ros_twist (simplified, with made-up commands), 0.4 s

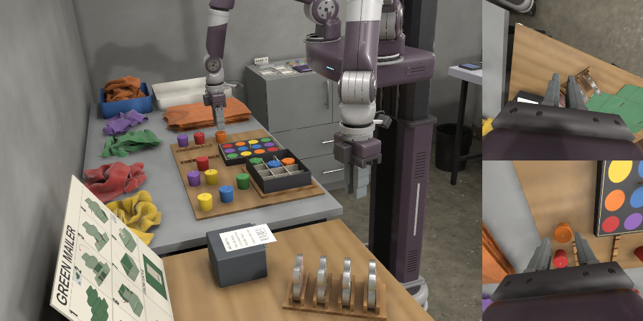R 447 -244 80, 0 0 -100, 0 100 0, 46. L 314 543 159, 0 1 -100, -20 98 1, 16. Base. Camera 746 1337 634, -21 -89 -40, -96 26 -8

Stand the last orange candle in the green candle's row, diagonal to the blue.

right_twist: {linear: {x: 0.000, y: 0.001, z: -0.058}, angular: {x: 0.02, y: -0.01, z: 0.00}}
right_gripper: {position: 0.056}
left_twist: {linear: {x: 0.000, y: 0.000, z: 0.000}, angular: {x: 0.00, y: 0.00, z: 0.00}}
left_gripper: {position: 0.016}
cmd_vel: {linear: {x: 0.000, y: 0.000}, angular: {z: 0.000}}
